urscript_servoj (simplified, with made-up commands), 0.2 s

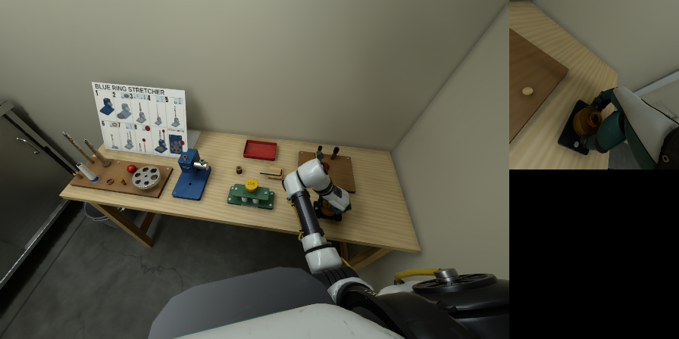R joints 9 4 85 -31 -107 107, 364 -363 850, 0 0 -100, -40 -92 0, 52, tips 16 12 124, 23 80 125, 6 78 125, -10 43 56, -22 41 51. Torso joints 448. Base. Camera 63 -18 1543, 60 -12 -79, -20 -98 0
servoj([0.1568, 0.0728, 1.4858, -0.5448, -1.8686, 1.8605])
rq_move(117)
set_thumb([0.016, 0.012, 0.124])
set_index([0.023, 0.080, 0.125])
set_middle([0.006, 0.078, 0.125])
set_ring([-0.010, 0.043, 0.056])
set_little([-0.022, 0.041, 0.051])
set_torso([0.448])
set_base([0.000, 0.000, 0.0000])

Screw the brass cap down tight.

servoj([0.1558, 0.0720, 1.4860, -0.5459, -1.8679, 1.8607])
rq_move(156)
set_thumb([0.017, 0.028, 0.122])
set_index([0.023, 0.071, 0.124])
set_middle([0.006, 0.072, 0.124])
set_little([-0.021, 0.041, 0.052])
